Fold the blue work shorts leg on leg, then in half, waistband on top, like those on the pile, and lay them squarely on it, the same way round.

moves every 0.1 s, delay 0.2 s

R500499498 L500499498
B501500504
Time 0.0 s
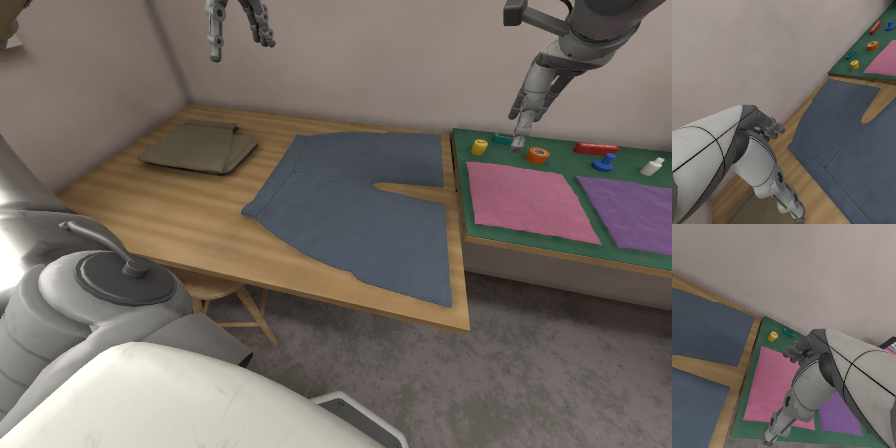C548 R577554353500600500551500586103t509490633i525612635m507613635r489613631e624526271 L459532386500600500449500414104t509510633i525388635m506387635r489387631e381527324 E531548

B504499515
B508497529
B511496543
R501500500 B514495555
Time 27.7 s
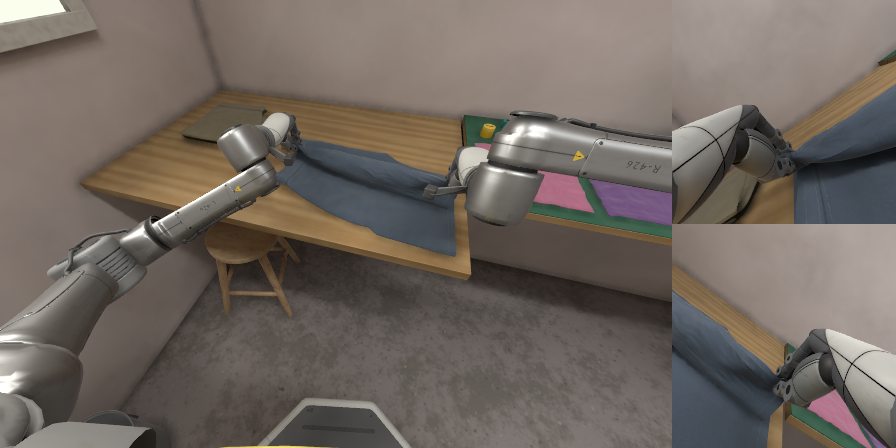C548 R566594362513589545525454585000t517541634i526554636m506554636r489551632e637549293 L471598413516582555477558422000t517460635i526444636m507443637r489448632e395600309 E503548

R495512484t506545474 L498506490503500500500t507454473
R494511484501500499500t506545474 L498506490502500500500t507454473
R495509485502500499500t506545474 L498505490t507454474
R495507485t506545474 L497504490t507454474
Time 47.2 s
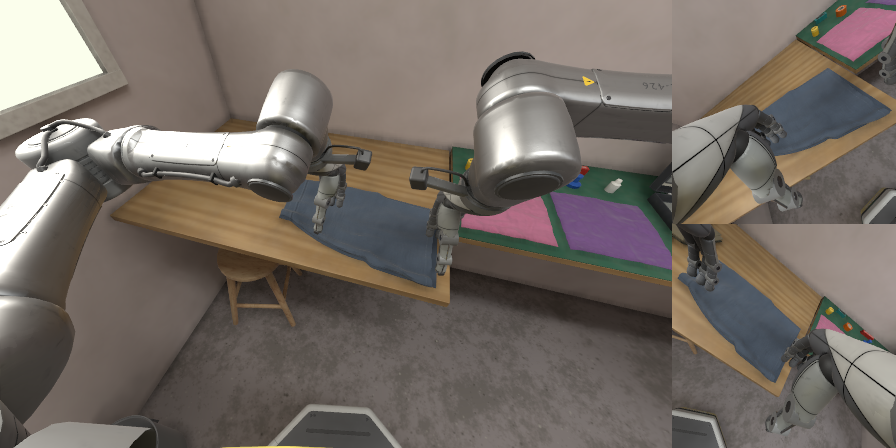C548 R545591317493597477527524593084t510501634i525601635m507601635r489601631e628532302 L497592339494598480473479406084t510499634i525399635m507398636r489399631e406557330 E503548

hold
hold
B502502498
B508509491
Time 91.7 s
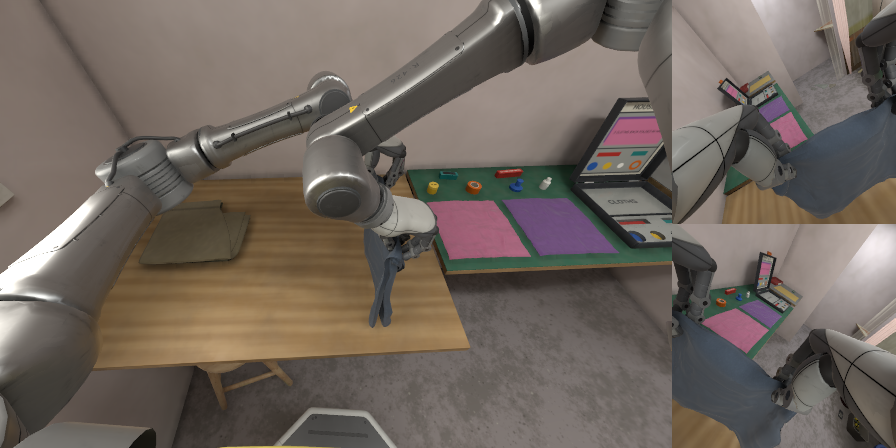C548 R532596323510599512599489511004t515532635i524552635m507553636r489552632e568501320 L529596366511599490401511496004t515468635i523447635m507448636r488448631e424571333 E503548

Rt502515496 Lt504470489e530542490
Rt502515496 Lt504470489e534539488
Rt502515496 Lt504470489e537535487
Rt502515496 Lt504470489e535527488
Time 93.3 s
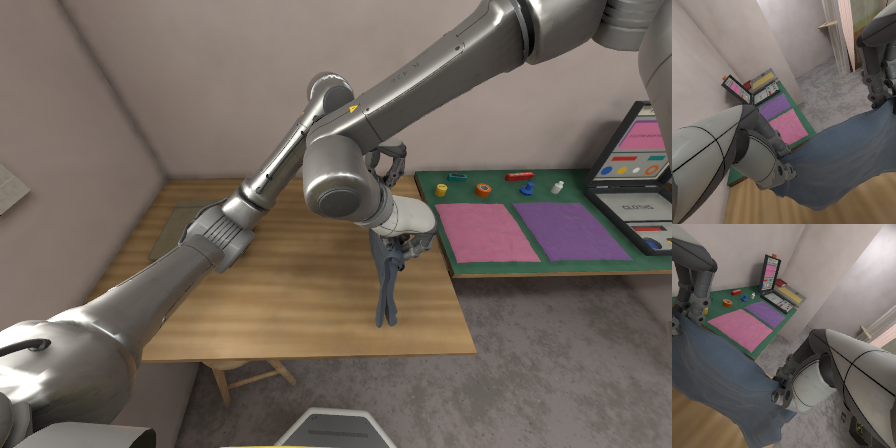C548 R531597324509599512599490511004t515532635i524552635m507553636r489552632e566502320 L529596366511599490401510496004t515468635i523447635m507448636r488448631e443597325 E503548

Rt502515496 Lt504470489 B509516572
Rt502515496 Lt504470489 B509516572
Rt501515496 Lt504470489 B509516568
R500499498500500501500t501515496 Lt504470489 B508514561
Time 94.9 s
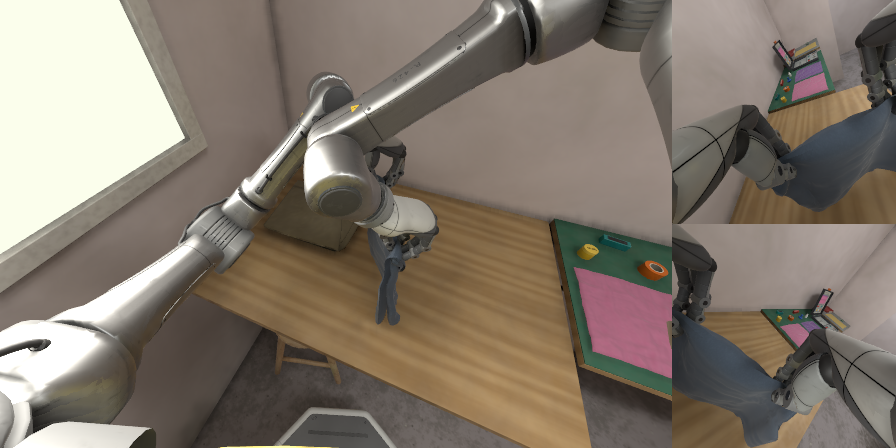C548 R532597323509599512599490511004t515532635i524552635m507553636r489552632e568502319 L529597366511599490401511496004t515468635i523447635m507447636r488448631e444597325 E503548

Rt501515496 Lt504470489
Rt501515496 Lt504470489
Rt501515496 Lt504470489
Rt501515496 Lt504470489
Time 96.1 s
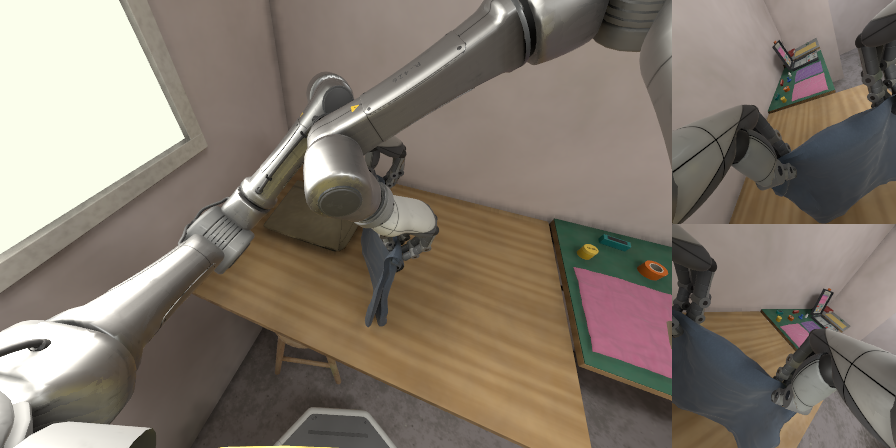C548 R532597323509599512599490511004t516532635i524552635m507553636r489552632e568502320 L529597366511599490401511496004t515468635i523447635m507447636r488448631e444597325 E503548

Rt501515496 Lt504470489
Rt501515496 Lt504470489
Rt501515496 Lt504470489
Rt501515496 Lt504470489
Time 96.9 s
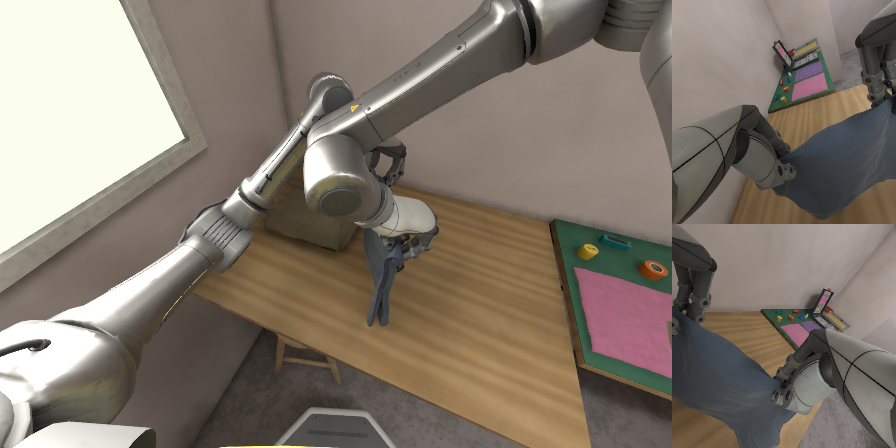C548 R532597323509599512599490511004t515532635i524552635m507553636r489552632e568502320 L529597366511599490401511496004t516468635i523447635m507447636r488448631e444597325 E503548

Rt501515496 Lt504470489
Rt501515496 Lt504470489
Rt501515496 Lt504470489
Rt501515496 Lt504470489
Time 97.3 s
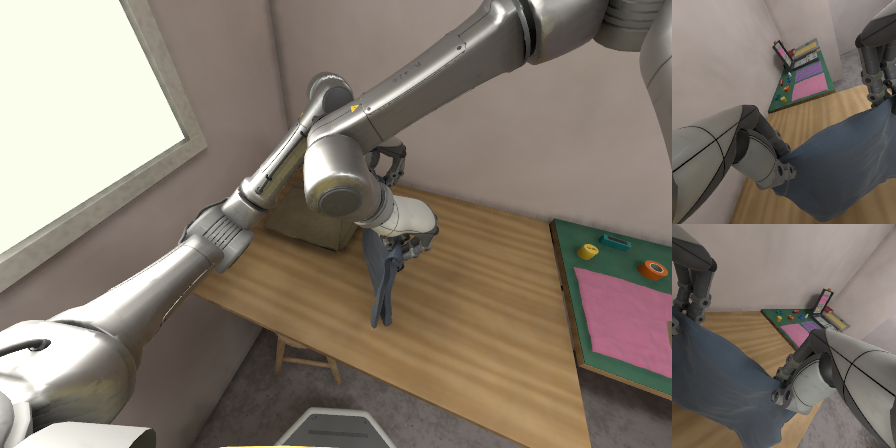C548 R532597323509599512599490511004t515532635i524552635m507553636r489552632e568502320 L529597366511599490401511496004t515468635i523447635m507447636r488448631e444597325 E503548

Rt501515496 Lt504470489
Rt501515496 Lt504470489
Rt501515496 Lt504470489
Rt501515496 Lt504470489
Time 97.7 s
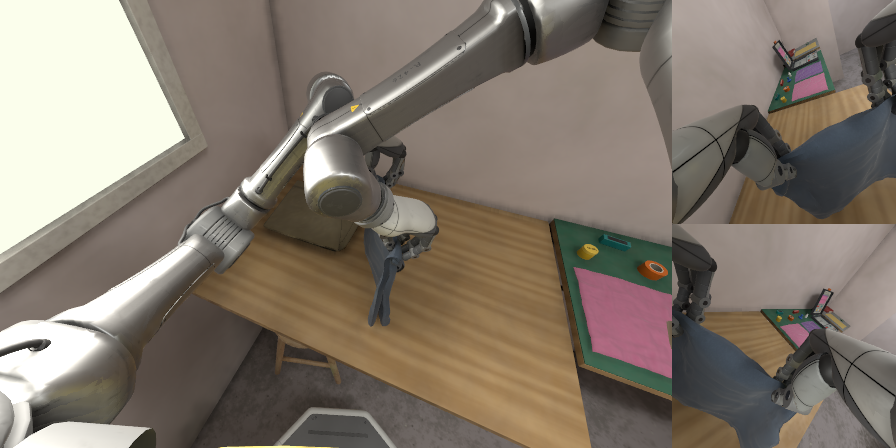C548 R532597323509599512599490511004t516532635i524552635m507553636r489552632e568502320 L529597366511599490401511496004t516468635i523447635m507447636r488448631e444597325 E503548

Rt501515496 Lt504470489
Rt501515496 Lt504470489
Rt501515496 Lt504470489
Rt501515496 Lt504470489
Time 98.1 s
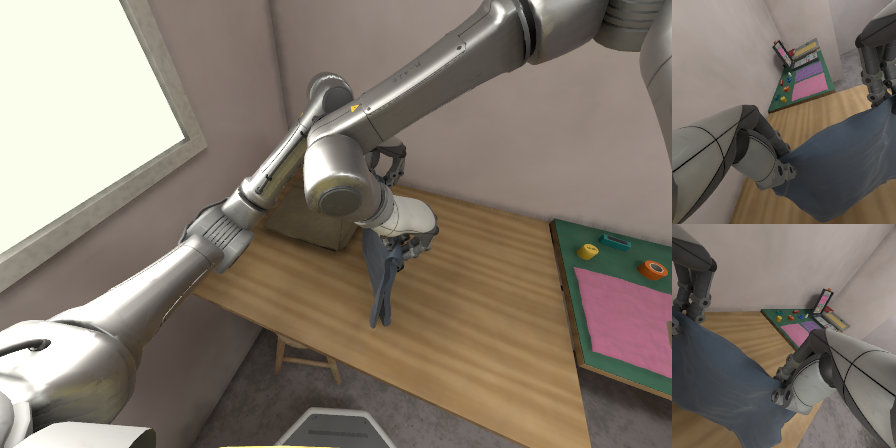C548 R532597323509599512599490511004t515532635i524552635m507553636r489552632e568502320 L529597366511599490401511496004t515468635i523447635m507447636r488448631e444597325 E503548

Rt501515496 Lt504470489
Rt501515496 Lt504470489
Rt501515496 Lt504470489
Rt501515496 Lt504470489
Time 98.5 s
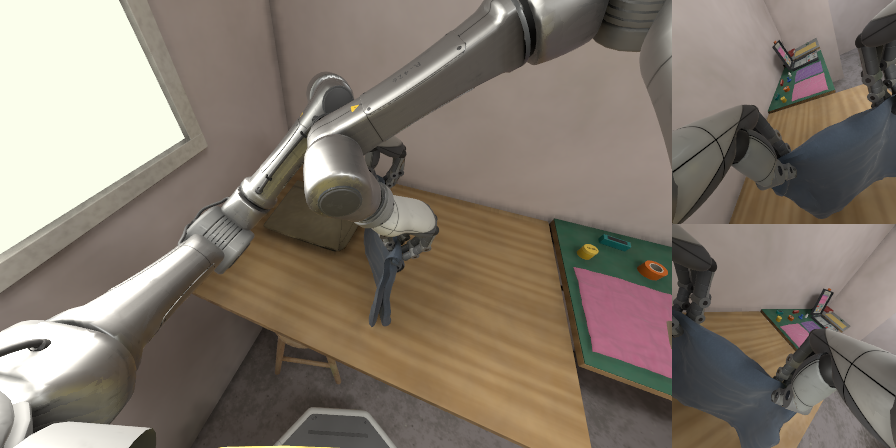C548 R532597323509599512599490511004t515532635i524552635m507553636r489552632e568502320 L529597366511599490401511496004t516468635i523447635m507447636r488448631e444597325 E503548

Rt501515496 Lt504470489
Rt501515496 Lt504470489
Rt501515496 Lt504470489
Rt501515496 Lt504470489
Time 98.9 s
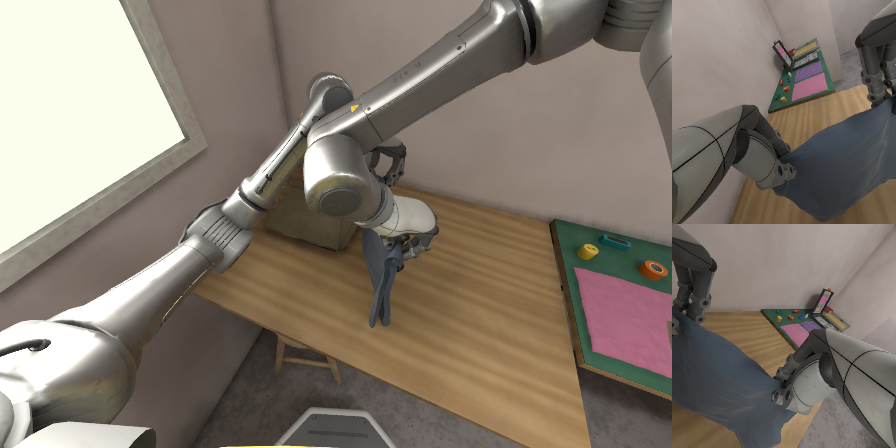C548 R532597323509599512599490511004t515532635i524552635m507553636r489552632e568502320 L529597366511599490401511496004t515468635i523447635m507447636r488448631e444597325 E503548

R500499501500499500500t501515496 L498499501500499500500t504470489
R500499503500498499500t501515496 L497499504500498500500t504470489
R501499506500497499500t501515496 L495498506500497499500t504470489
R501499508500496499500t501515496 L494498507501496499500t504470489
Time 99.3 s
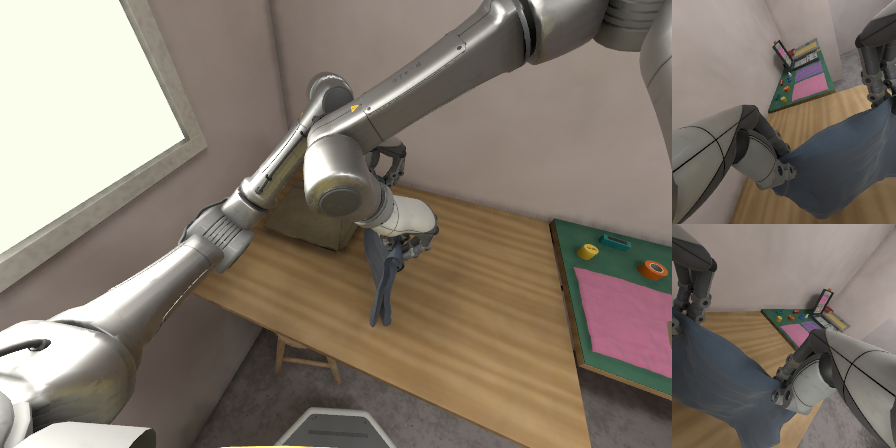C548 R532597324509599512599490512004t515532635i524552635m507553636r489552632e568502320 L529597366511599490401511495004t516468635i523447635m507447636r488448631e444597325 E503548

R501498509500495499500t501515496 L493498508501495499500t504470489
R501498509501495499500t501515496 L493498509500494499500t504470489
R501498511501494499500t501515496 L492498510500494499500t504470489
R501499513501493499500t501515496 L492499511500493499500t504470489
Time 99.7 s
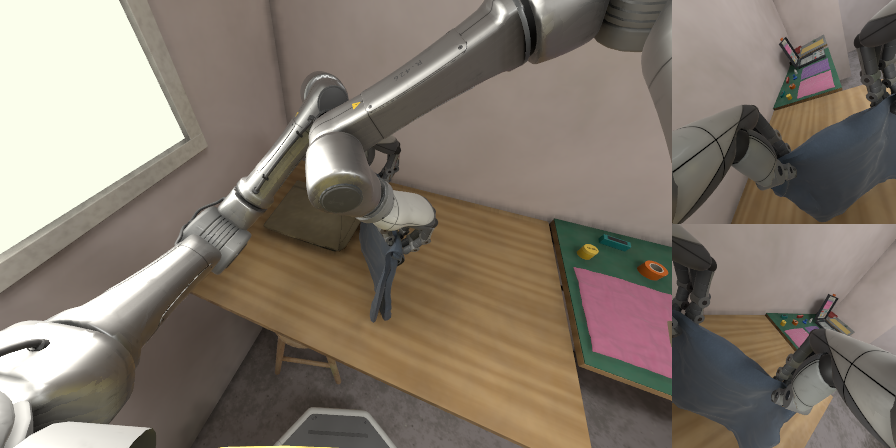C548 R532596327510599512598488517004t516532635i524552635m507553636r489552632e569502319 L527596370513599491401512490004t516468635i523447635m507447636r488448631e442597325 E503548

R501499515501493499500t502516496i498492497 L491498513501493499500t504470489
R501498515501493498500t502518495i498490496m499493496 L490498513501493499500t504470489
R501498516501492498500t502521494i497488495 L489498514501492498500t504470489
R500498518501491499500t503524492m499492495 L488498515501491498500t504470489
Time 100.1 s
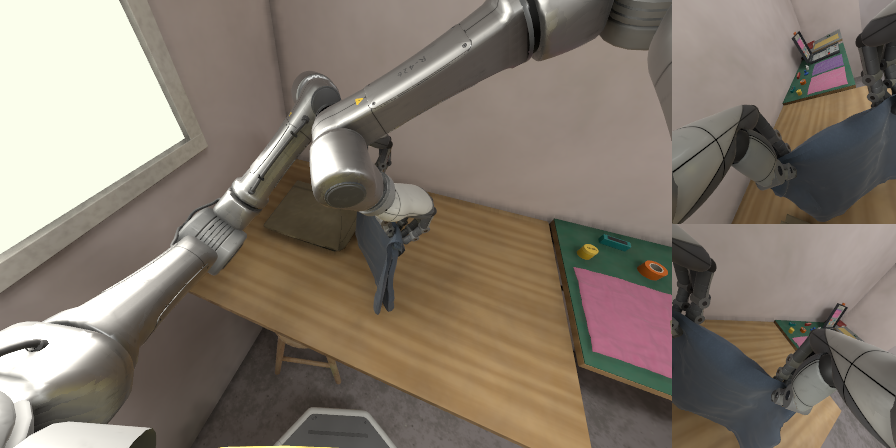C548 R533596334510599514595486527004t516532635i524552635m507553636r489552632e570501319 L523596376516599493403514480004t516468635i523447635m507447636r488448631e439598324 E503548

R500499520501491499500t503526491i496487494m500491495 L488498515501491498500t504470489
R501499520501491498500t503528490i497485493m500490495 L488499516501491499500t504470489
R500499521501491498500t503528490 L487499517501491499500t504470489
R499498523501491499500t503528490 L486498518501491498500t504470489
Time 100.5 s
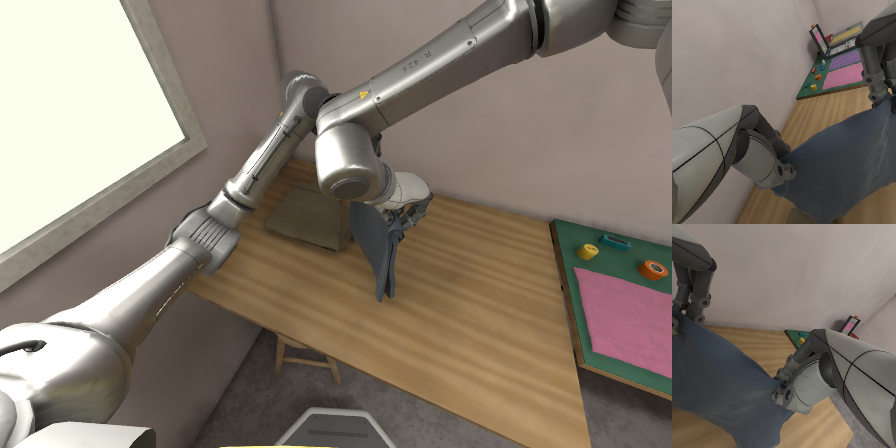C548 R533596342511598515592484537003t516533635i524552635m506553636r489551632e571501319 L519596382519598495406516470004t516468635i523447635m507447636r488448631e437598324 E503548

R499498524501490499500t503528490i499484493 L486498518501490498500t504470489
R499498525502490498500t503528490 L486499518501490498500t504470489
R499499525502490498500t503528490 L486499518501490498500t504470489
R498499526502490499500t503528490e500500500 L485498519501490498500t504470489
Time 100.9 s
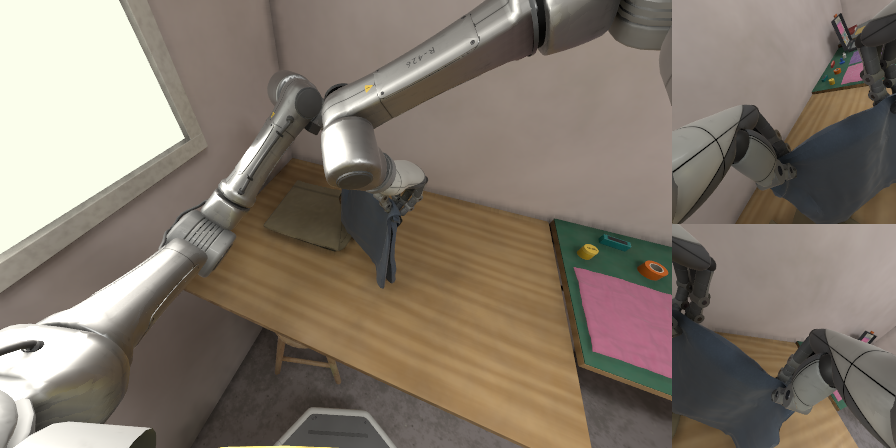C548 R532596353511598518584482551003t516533635i523552635m508553636r489551632e572501319 L513596391522598499412519456004t516468635i523447635m507447636r488448631e434599323 E503548

R498499527502490499500t503528490e500501501 L485498520502490499500t504470489
R497498528502490499500t503528490 L486498519502491499500t504470489
R497499528502491499500t503528490 L486499519502491499500t504470489
R497499529502491499500t503529490 L485499520502491498500t504470489
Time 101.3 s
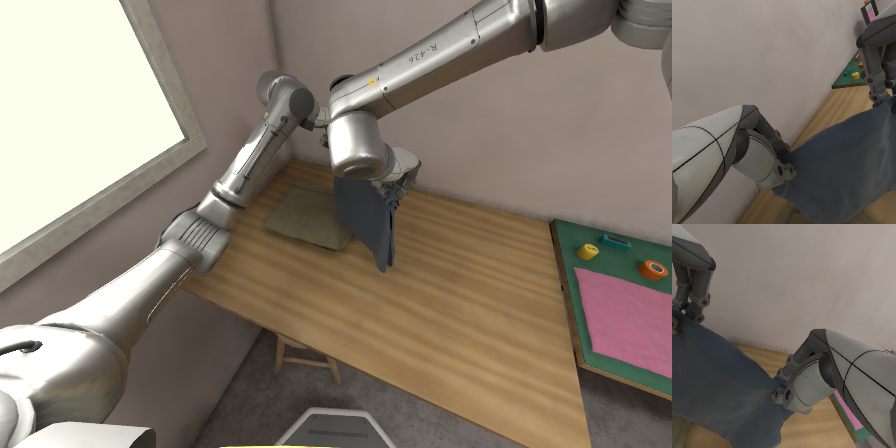C548 R532596364511597521577479560003t516533635i524551635m508553636r489551632e572501319 L507596399524597503419522445004t516468635i523447635m507447636r488448631e433599323 E503548

R496498529502491499500t503529490 L485499520502491498500t504470489
R495498529502491499500t503529490 L485499520501490499500t504470489
R494499529503491499500t503529490 L486498520501491499500t504470489
R494499530503491499500t503529490 L486498520502491499500t504470489
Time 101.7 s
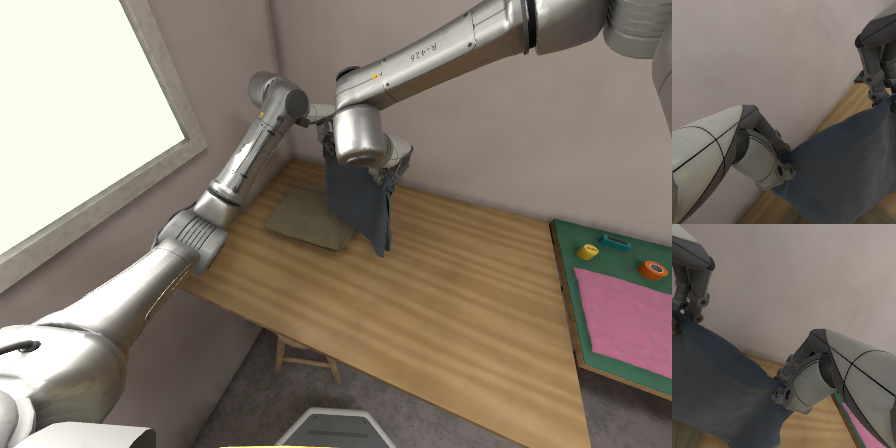C548 R530596378510597524567476570003t516533635i524551635m508553637r489551632e572504320 L500596409526596509429525435004t516468635i523447635m507447636r488448631e431598323 E503548

R494499529502491500500t503529489 L485499520502491499500t504470489
R494499529502491500500t503529489 L486500519502492499500t504470489
R493500529502492500500t503529489 L486499519502492499500t504470489
R492500528502492500500t503528490 L487500518502492499500t504470489
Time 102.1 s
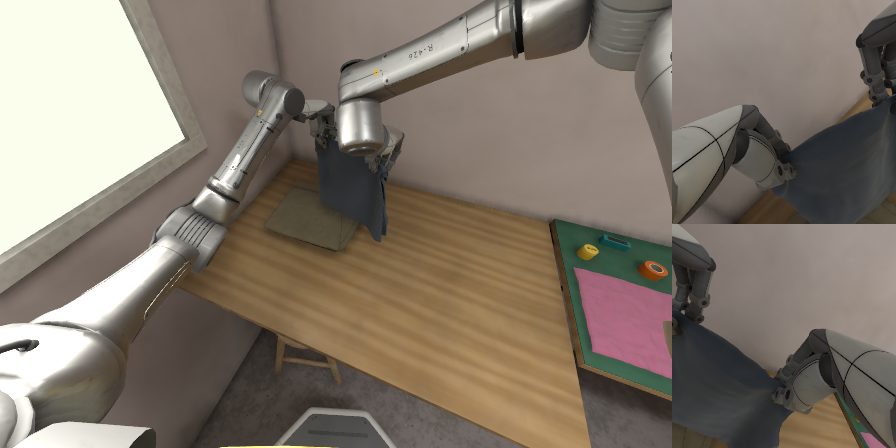C548 R527596391508596527557473578003t516533635i524551635m508553637r489551632e572507322 L494596418526596513438527426004t516468635i523447635m507447636r488448631e431596324 E503548

R492499527503492500500t503528490 L487500518502493499500t504470489
R493500526503493499500t503528490 L487499518502493499500t504470489
R493500525502493500500t503529489 L487499517502493499500t504470489
R492500525502494500500t503529489 L488500516502494500500t504470489
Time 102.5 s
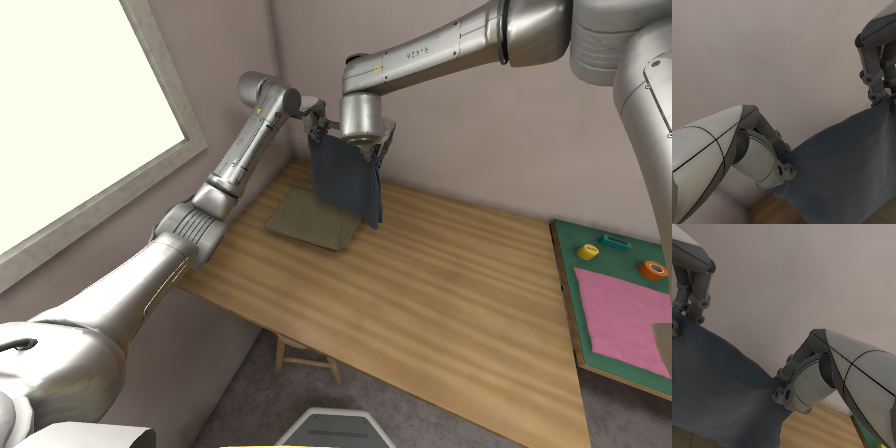C548 R525597402506595530549471582003t516533635i524551635m508553637r489551632e571511323 L489597426526595517445529421004t516468635i523447635m507447636r488448631e432595325 E503548

R492500524502494500500t503528489 L489500516502494500500t504470489
R492501522502494500500t503528490 L489499516501494500500t504470489
R493500521502495500500t503528490 L490499514501495499500t504470489
R493500520502495500500t503528490 L490499513502495499500t504470489
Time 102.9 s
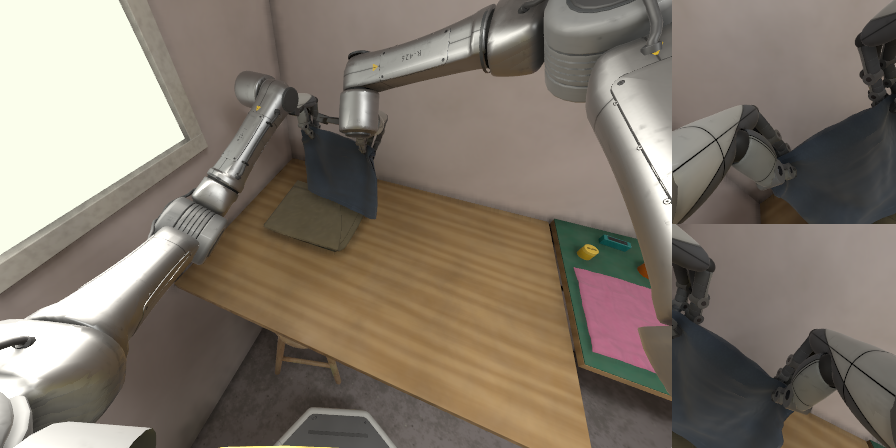C548 R521598415504595532540469586003t516533634i524551635m508553637r489551632e567517326 L483598435524594522454531417004t516468635i523447635m507447636r488448631e433591327 E503548

R493500518501495501500t503528490 L490500512502495500500t504470489
R493499517501496501500t503528490 L492499512501496500500t504470489
R494499515502497500500t503528490 L493499511501496500500t504470489
R494500514502497500500t503528490 L493499509501497500500t504470489
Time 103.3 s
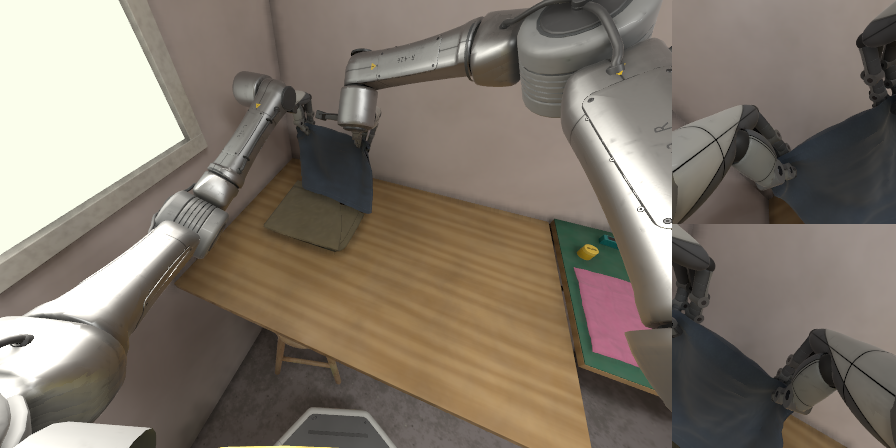C548 R518598423503594533535468588003t516533635i524551635m508553637r489551632e565521327 L479598441524594525459533415004t516468635i523447635m507447636r488448631e433589328 E503548

R496499512501497500500t503528490 L493500508501497500500t504470489
R496499511501497501500t503528490 L494498507501497500500t504470489
R497499509501497501500t503528490 L496498506501498500500t504470489
R497499507501498500500t503528490 L497499505501498500500t504470489
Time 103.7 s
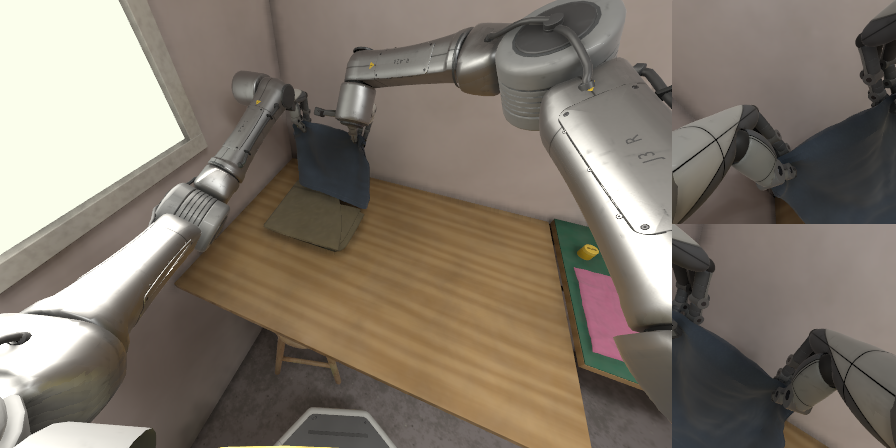C548 R516599430502594534530467589003t516533635i524551635m508553637r489551632e561526329 L476599446523594527464534413004t516468635i523447635m507447636r488448631e435585329 E503548

R498499504501499500500t503527491i497487494 L498499502t504470489
Rt502519494i498491496m498493496 Lt504470489
Rt502520494 Lt504470489
Rt502515496i497495498m498494497 Lt504470489
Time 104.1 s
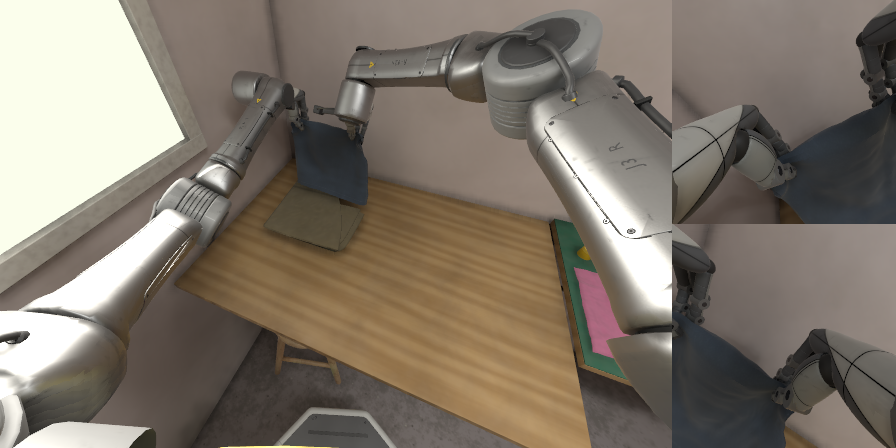C548 R514599434500594535528466590003t515532635i526550634m508553637r489551632e559528329 L474599449522593528466534413004t516468635i523447635m507447636r488448631e436584330 E503548

Rt502515496 Lt504470489
Rt502515496 Lt504470489
R501498497t502515496 Lt504470489
Rt502515496 L501497497t504470489
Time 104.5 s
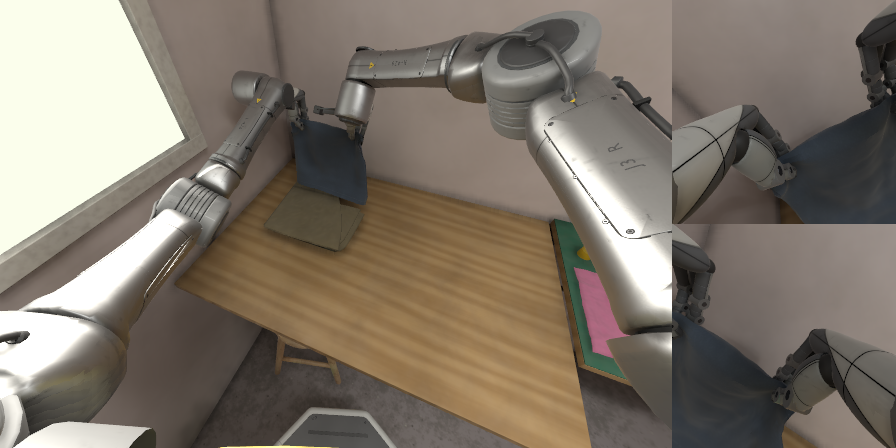C548 R514599434500594535528466590004t516532635i525552635m507553637r489551632e560528329 L474599449522593528466534413004t516468635i523447635m507447636r488448631e436584330 E503548

Rt502515496 Lt504470489
Rt502515496 Lt504470489
Rt502515496 Lt504470489
Rt502515496 Lt504470489
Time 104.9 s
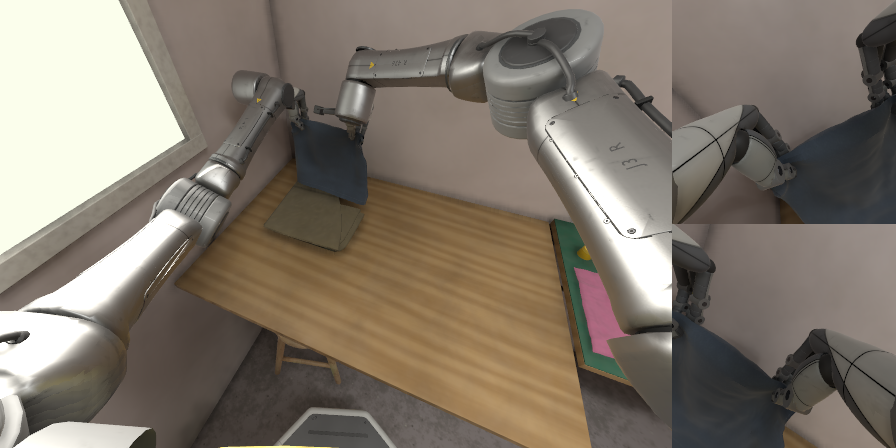C548 R514599433500594535528466590004t515532635i525551635m507553637r489551632e560528329 L474599448522593528466534413004t516468635i523447635m507447636r488448631e436584330 E503548

Rt502515496 Lt504470489
Rt502515496 Lt504470489
Rt502515496 Lt504470489
Rt502515496 Lt504470489
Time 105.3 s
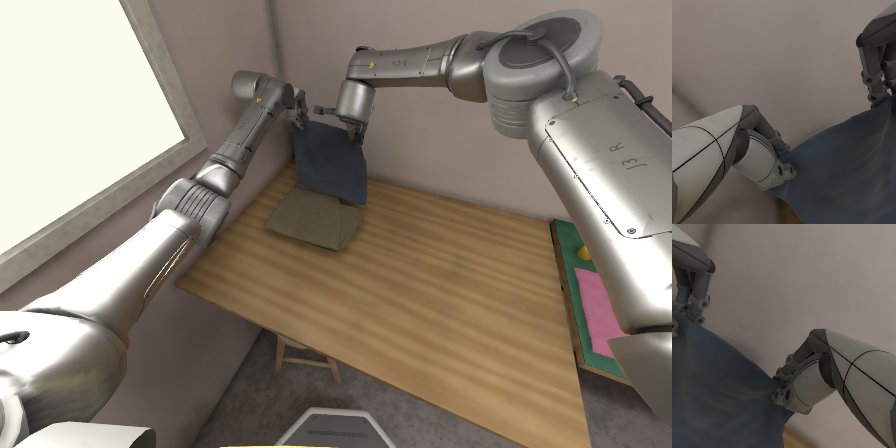C548 R514599433500594535528466590004t515532635i525551635m507553637r489551632e560528329 L474599448522593528466534413004t516468635i523447635m507447636r488448631e436584330 E503548

Rt502515496 Lt504470489
Rt502515496 Lt504470489
Rt502515496 Lt504470489
Rt502515496 Lt504470489
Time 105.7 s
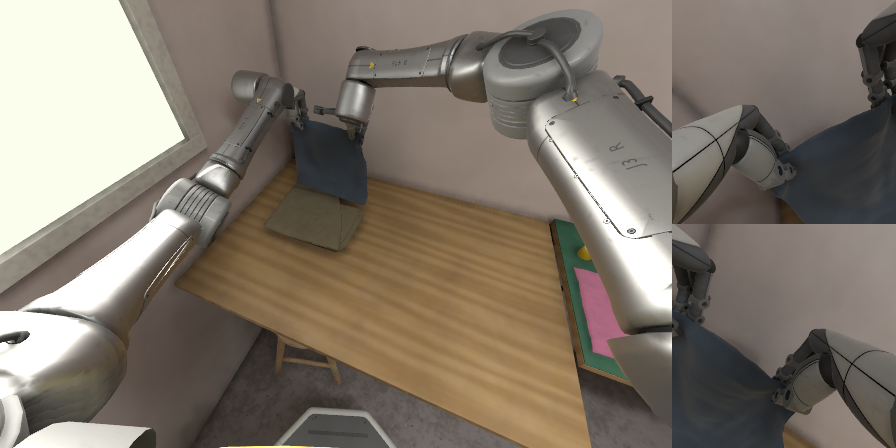C548 R514599433500594535528466590004t515532635i525551635m507553637r489551632e560528329 L474599448522593528466534413004t516468635i523447635m507447636r488448631e436584330 E503548

Rt502515496 Lt504470489
Rt502515496 Lt504470489
Rt502515496 Lt504470489
Rt502515496 Lt504470489
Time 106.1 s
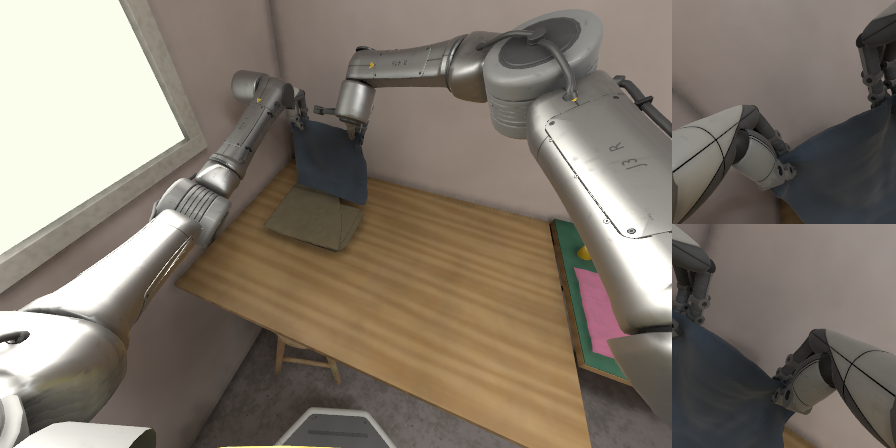C548 R514599433500594535528466590004t515532635i525551635m507553637r489551632e560528329 L474599448522593528466534413004t516468635i523447635m507447636r488448631e436584330 E503548

Rt502515496 Lt504470489
Rt502515496 Lt504470489
Rt502515496 Lt504470489
Rt502515496 Lt504470489
Rt502515496 Lt504470489
Rt502515496 Lt504470489
Rt502515496 L500498498t504470489
R501498500501500500500t502515496 L500498500501500499500t504470489
R501498504503499499500t502515496 L500498503502500499500t504470489
R501499507504499499500t502515496 L501499506503499499500t504470489
R502499508504500499500t502515496 L501499507504499499500t504470489
